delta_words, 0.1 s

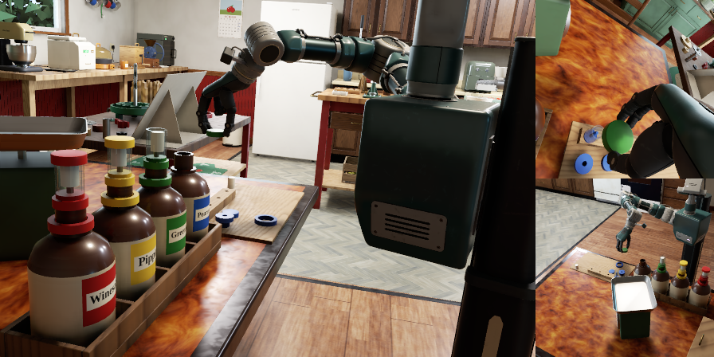R -103 188 1122, 1 100 1, -85 0 53, 38, tips 15 20 125, 24 74 125, 6 73 125, -10 42 57, -22 41 52. Base. Camera 1202, 2 25 97, 100 -7 0

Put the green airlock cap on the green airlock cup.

R left 17 up 23 near 49 ccw 6 close 15t500507499i499497499m500497499r500500500l500500500 B500500500
